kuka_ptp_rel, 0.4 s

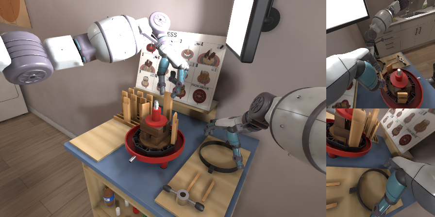R joints 86 31 -94 66 102 -39 -35, 834 -96 47, 0 0 -100, 51 86 0, 119, tips 22 -38 136, 30 153 137, 6 153 138. L joints 75 23 -43 61 90 -97 -49, 775 120 232, -31 -4 -95, -10 99 -1, 13, tips 21 -35 153, 24 -81 155, 9 -55 79. Torso joints 535. Base. Camera 273 -244 489, 70 54 -47, 63 -78 5

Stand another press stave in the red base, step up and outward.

R: PTP_REL {A1 -0.06, A2 0.02, A3 0.07, A4 -0.09, A5 0.12, A6 -0.03, A7 -0.18}
L: PTP_REL {A1 -0.47, A2 -0.59, A3 -0.48, A4 -0.96, A5 -0.34, A6 -0.35, A7 -1.78}
L: GRIP(0.2)
L: SET_thumb({thumb_x 0.9, thumb_y -0.6, thumb_z 0.3})
L: SET_middle({middle_x 0.0, middle_y -1.0, middle_z 0.1})
